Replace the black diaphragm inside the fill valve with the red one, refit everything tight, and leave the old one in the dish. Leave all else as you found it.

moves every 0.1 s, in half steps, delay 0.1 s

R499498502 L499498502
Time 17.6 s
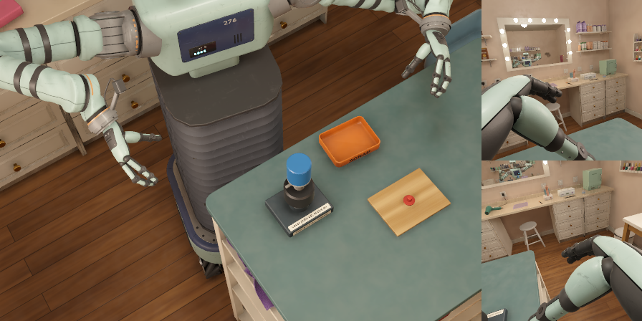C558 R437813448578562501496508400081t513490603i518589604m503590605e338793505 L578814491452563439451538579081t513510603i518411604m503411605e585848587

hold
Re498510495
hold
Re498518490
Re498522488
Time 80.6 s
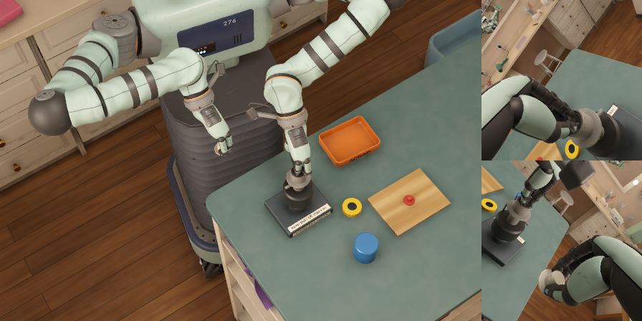C558 R469835470500600500550500413014t513526604i518553605m504551605e389785460 L511844458500600500462500592005t513471605i518453607m503454605e560772519

Re500500500 L500498504i500508497e538598484
Le527600483
Le518604484
Le507610483
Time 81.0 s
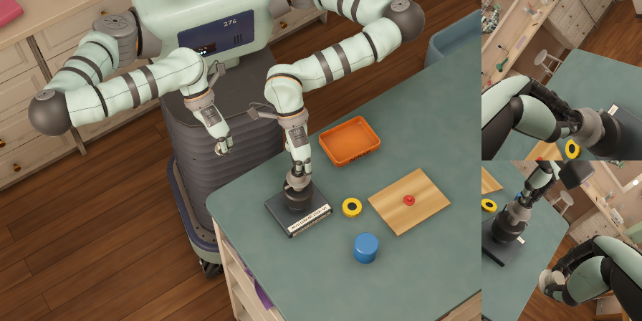C558 R469835470500600500550500413014t513526604i518553605m504551605e389785460 L511844458500600500462500592005t513471605i519453606m504454605e569793515

Le496612483
L501490507498502499500e497578492
L506474511497504501500e503524503
L517474531497512503500e527510527
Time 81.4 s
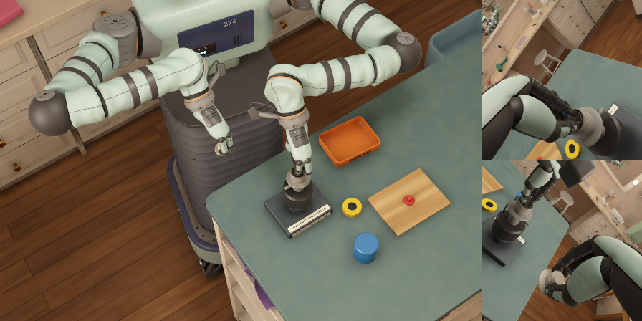C558 R469836469500600500550500413014t513526604i518553605m504551605e389785460 L512843458500600500462500593004t513470605i519453606m504454605e569813512

L536484557492524503500e553530558
L550498570489530506500e570554589
L555510574489534506500e568564608
L553522573489536506500e558570623
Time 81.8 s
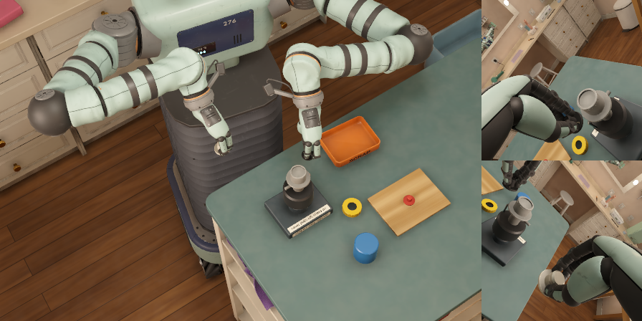C558 R469835470500600500550500413014t513526604i518553605m504551605e389785460 L519840468496600494477505597004t513471605i519453606m504454605e580819524

L548532569489536506500e546574636
L546542564489534506500e528574645
L543554562489534506500e508574652
L541558561489536506500e490570653
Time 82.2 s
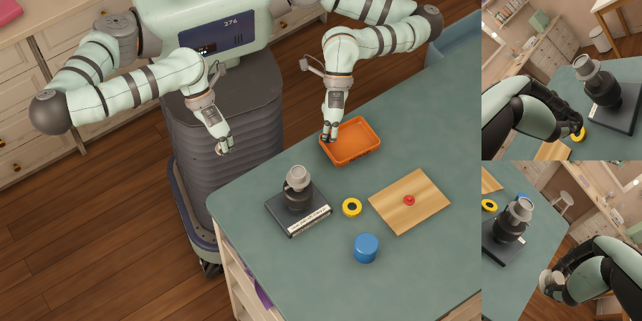C558 R470835470500600500550500413014t513526604i518553605m504551605e389785460 L530848483489599487503513599004t513471605i519453606m504454605e590835554

L542560560489536506500e472564645
L542562558489534504500e459558630
L542562558489534504500e452548616
L537558551489532504500
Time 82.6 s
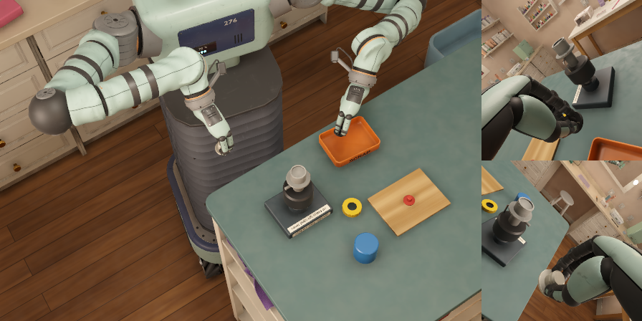C558 R470835470500600500550500413014t513526604i518553605m504551605e389785460 L539861496480596482528523593004t513471605i519453606m504454605e585849587

L528552541492526503500
L516540524495520502500
L506528511496514500500
L500516504498508499500
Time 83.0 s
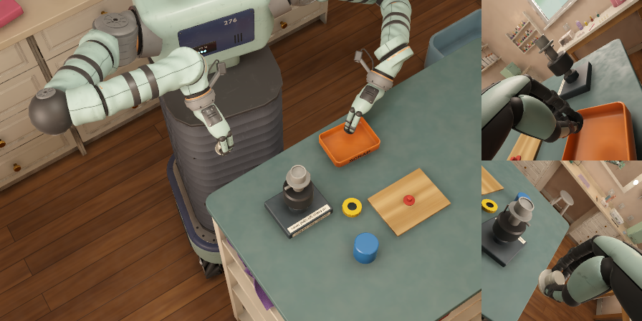C558 R470835470500600500550500413014t513526604i518553605m504551605e389785460 L546872504473594480545531584004t513471605i519453606m504454605e576856601

L497506503500504500500t501495499i498507498m500501500
Lt501495498
Lt501494498
hold
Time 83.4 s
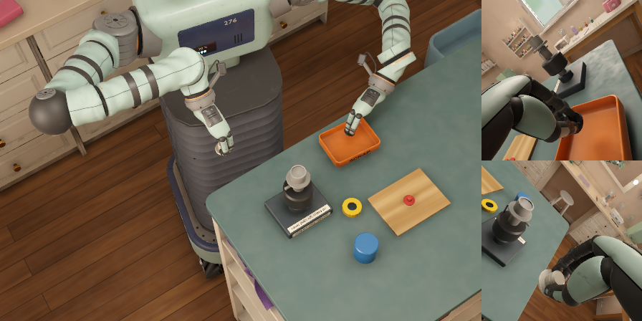C558 R470835470500600500550500413014t513526604i518553605m504551605e389785460 L546875505472594480548532582005t513471605i518453606m504454605e575858602

hold
hold
L498496499
hold
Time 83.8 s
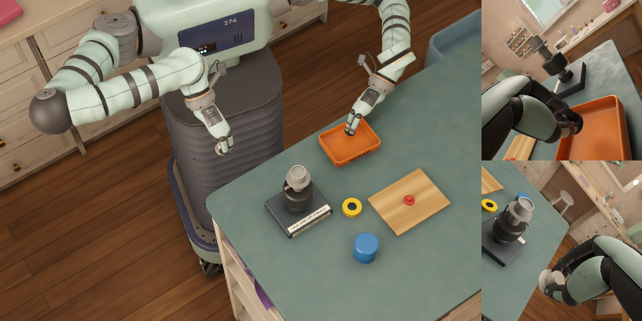C558 R470835470500600500550500413014t513526604i518553605m504551605e389785460 L546875505472594480548532582005t513472605i518454606m504454605e575858602

L497496501
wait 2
L497512503
L497530503
L497542501
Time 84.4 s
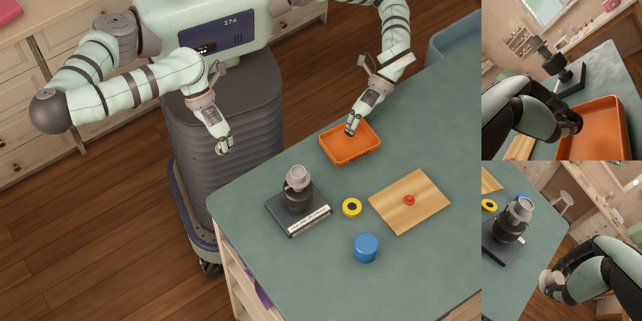C558 R470835470500600500550500413014t513526604i518553605m504551605e389785460 L546876505472594480548532582005t513472605i518454606m504454605e574858602

L497544503t501495499i500505499
L497534503t500498500i500502500m500500499e478524499
L497520501t500501500i500499500m500499500
L497508501t500501500m500498500
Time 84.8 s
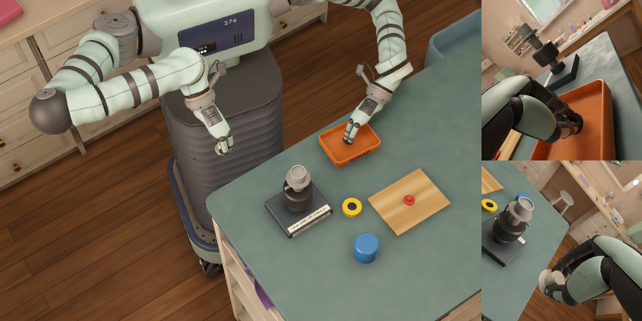C558 R470835470500600500550500413014t513526604i518553605m504551605e389785460 L545885505471594480548532582006t513472605i518453607m504454605e570863603

L499500502t500502500i500497500
Lt500502500i500496500m500497500
Lt500505499i500488500m500493500
Lt500506499i500485498m500492500
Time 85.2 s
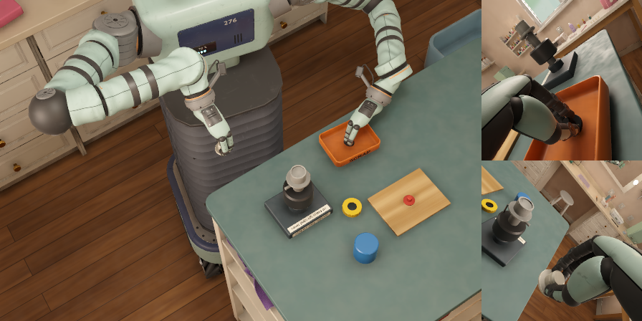C558 R470835470500600500550500413014t513526604i518553605m504551605e389785460 L545887505472594480548532582009t512475605i518454607m504452605e569864603

Lt500504500i500489499m500494500
Lt501500500i500497499
Rt502512496i500492497 L497492501t500498500i500502500
L497474501
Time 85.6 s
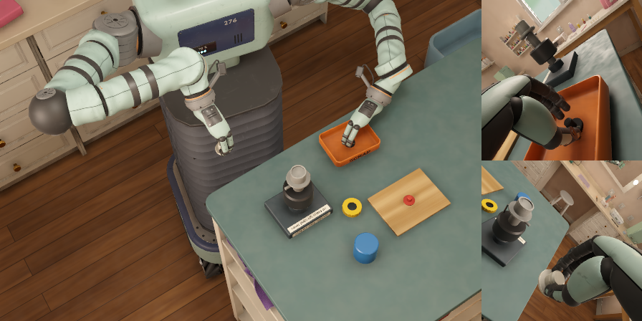C558 R470835470500600500550500413014t513526604i518553605m504551605e389785460 L545887505472594480548532582024t512479605i518441606m504444605e569864603

L501456498501498498500t500499500i500501500m500499500
L507446488503490499500t500501500
L514450478504480500500t500501500
L522468470507470499500
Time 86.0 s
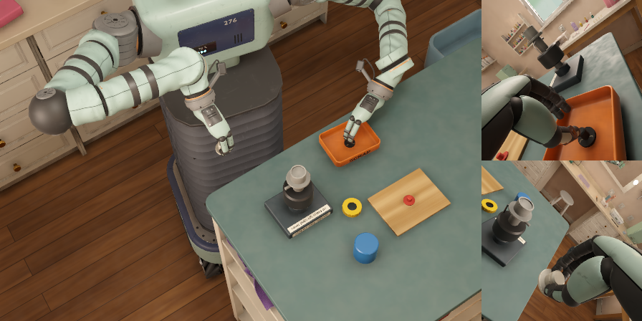C558 R470835470500600500550500413013t513526604i519553605m504551605e389785460 L546879503473594481545530584021t513477604i518444606m504444605e573860601

L527488464508464497500e512498472
L528496462508464497500e508506466
L528496462508464497500e512504464
L528496462508464497500e512502462
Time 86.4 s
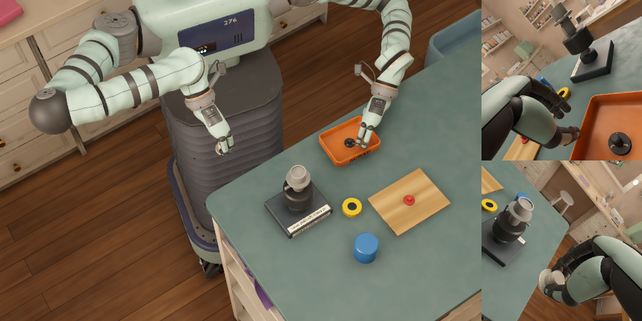C558 R470835470500600500550500413013t513526604i519553605m504551605e389785460 L552875497478596480527525593022t512478604i518444606m504443605e577858595

L528494462508464497500e510504456
L528494462510464498500
L527496464510464498500
L528496462508462497500
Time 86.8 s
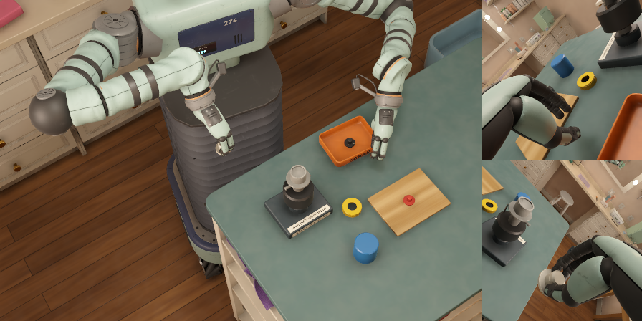C558 R470835470500600500550500413013t513526604i519553605m504551605e389785460 L559875487486598483497517599022t512478604i518444606m504443605e580858586

L526496461508462497500
L526494461508464497500
L528494462508464497500
L528496462508464497500e495506437
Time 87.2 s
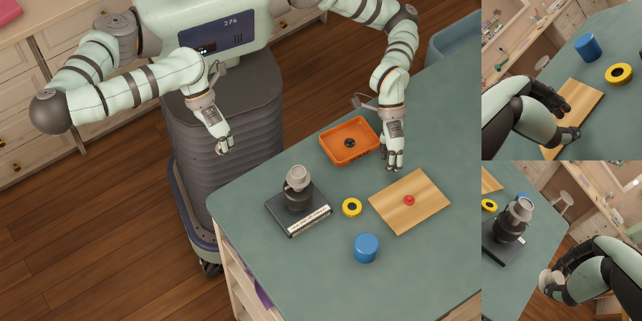C558 R470835470500600500550500413013t513526604i519553605m504551605e389785460 L566875478492599487470511595022t512478604i518444606m504443605e582858574

L528496462508464497500
L528494462508464497500
L527496464510464498500
L525498463510464498500
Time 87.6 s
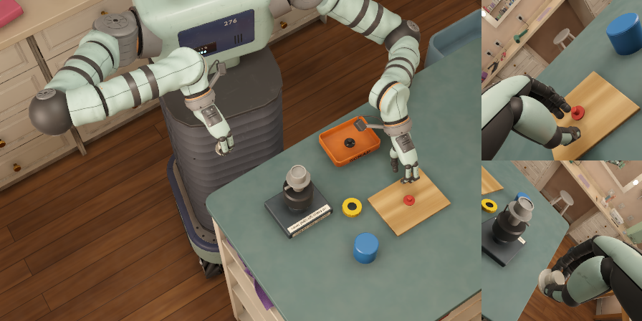C558 R470835470500600500550500413013t513526604i519553605m504551605e389785460 L572875470496600491448506585022t512478604i518444606m504443605e581858560

L521500466508466497500
L516506479506470496500
L509512489505476498500
L502512496503484499500
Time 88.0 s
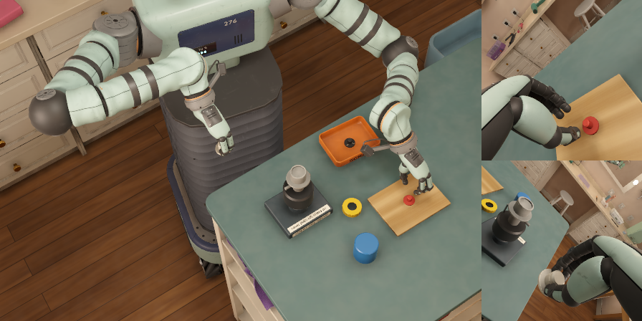C558 R470835470500600500550500413013t513526604i519553605m504551605e390785460 L578876462499600498427501569022t512478604i518444606m504443605e578857547

L498506499501490498500
L499502502
hold
hold
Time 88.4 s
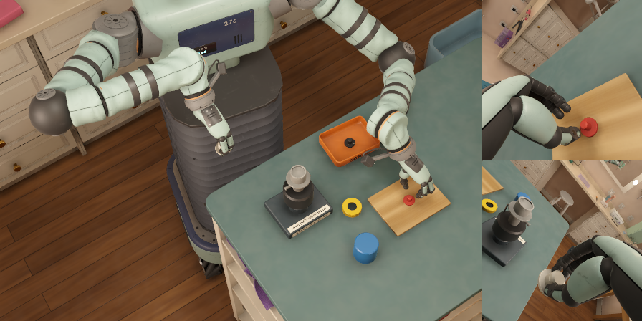C558 R470835470500600500550500413013t513526604i519553605m504551605e389785460 L579878461500600500420501560022t512478604i518444606m504443605e576858545

L496506500
L496518500
L496526500502500501500
L496528498t500497500i500504500m500503500
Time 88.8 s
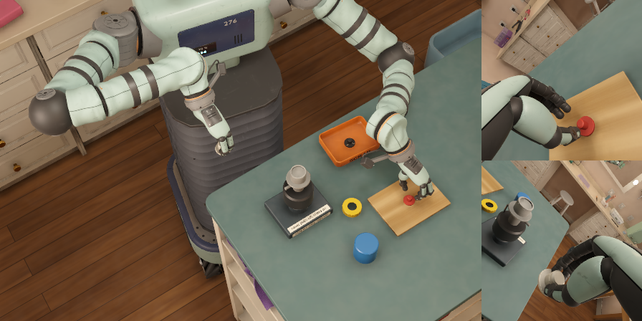C558 R470835470500600500550500413013t513526604i519553605m504551605e389785460 L578881461501600500420501560022t512478604i518444606m504443605e575859545

L497522501t500495500i500507500m500505500
L497514501t500495500
L497506501t500495500i500507499m500505500
Lt500496500i500507499m500505500
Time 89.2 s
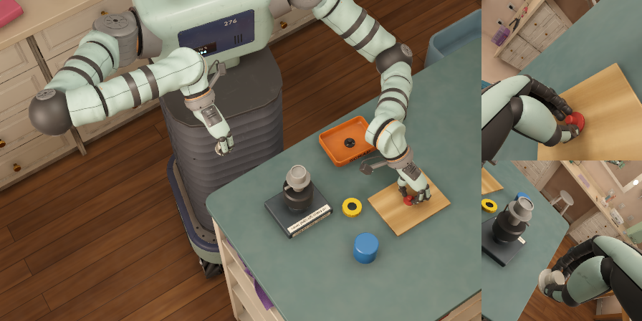C558 R470835470500600500550500413013t513526604i519553605m504551605e389785460 L578886461500600501420500560014t513474604i518449606m504447605e574861546

Lt500496500i500506500m500505500
Lt500501500i500501500m500505500
Li500500499m500505500
Lm500505500
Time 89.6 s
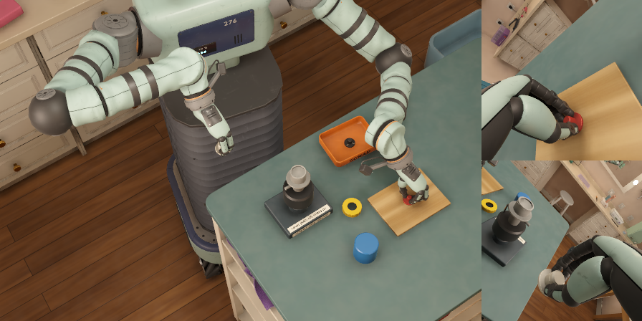C558 R470835470500600500550500413013t513526604i519553605m504551605e389785460 L578887461500600500420500560007t512473605i518453606m504453605e574861546

Lt501494499i500505499m500500499
Lt501490498i500507499m500500499
L499494502t500492498i500506499m500498499
L498480504m500500499
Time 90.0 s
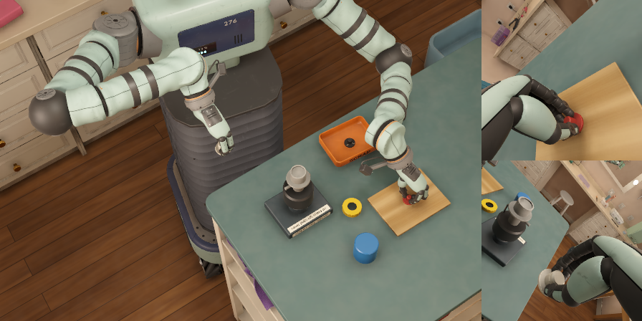C558 R470835470500600500550500413013t513526604i519553605m504551605e389785460 L578887461500600501420500560006t513473605i518454606m504455605e574861546

L493464501m500501499
L472444499t502495499
L450428500
L436424501
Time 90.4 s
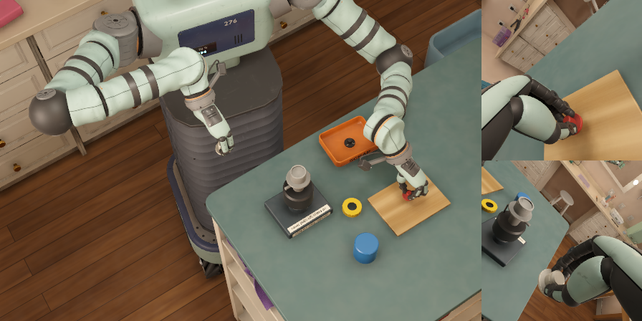C558 R470835470500600500550500413013t513526604i519553605m504551605e389785460 L576880461500600500420500560005t511472604i519454606m504454605e574860544

L429426497t502493499i499506498e477488448
L425426496t502493498i499507498e497458446
L423424497500502500500t502492498m500502500e526414450
L425426498i499507497e544374454
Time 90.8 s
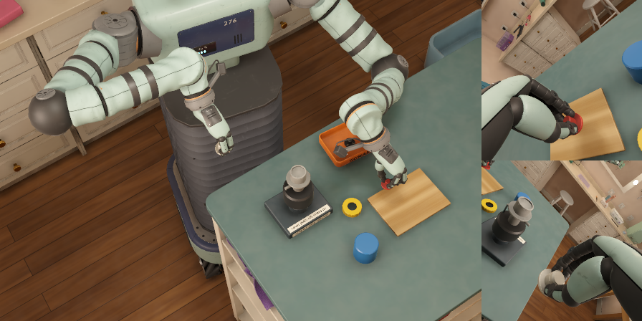C558 R469835470500600500550500413013t513526604i519553605m504551605e389785460 L561864460500600500420500560005t512472605i519454606m504454605e571856533

L428426501e538348453
L427426503e517346455
L425426502501498503500e494354458
L419436500e475368458
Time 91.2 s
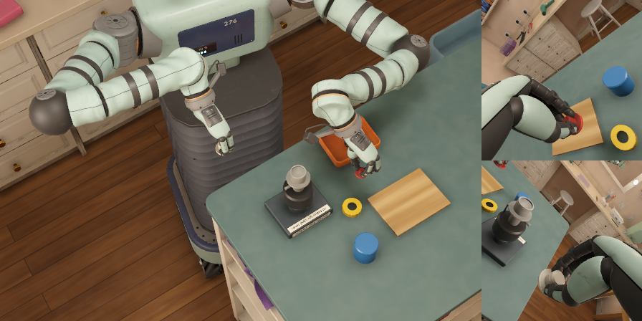C558 R470835470500600500550500413013t513526604i519553605m504551605e389785460 L545848459501600500421501561004t512472605i519455606m503454605e578825523

L410448500e456384457
L407466499e444400458
L407482499e436416461
L419496500e436438466
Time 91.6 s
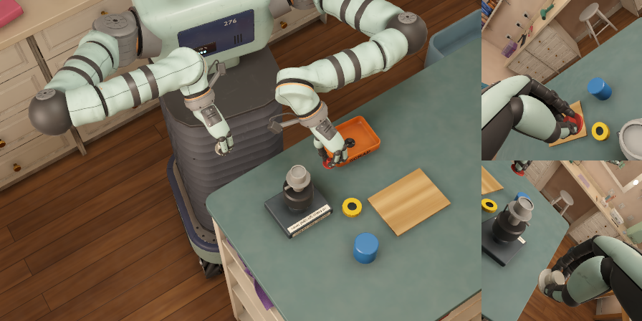C558 R469835470500600500550500413013t513526604i519553605m504551605e390785460 L526838459501600500420501560004t512472605i519455606m503454605e569798514

L436502501e448456475
L462510501e467478486
L484514502e486496492
L497510503t503494498m500500499e497504497
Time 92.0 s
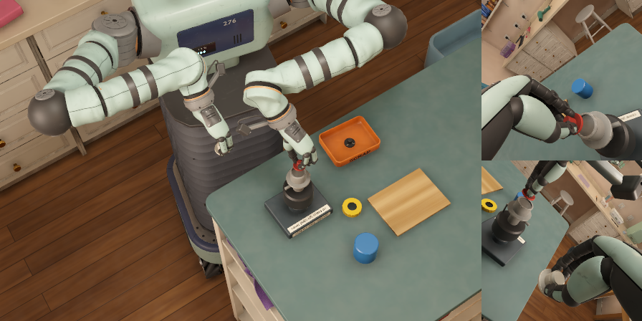C558 R469835470500600500550500413013t513526604i519553605m504551605e390784460 L512838458501600500420501560004t512472605i519455606m503454605e557787508

L501502503t503495498i499506498
hold
Li499505498
Lt502494499m500500501
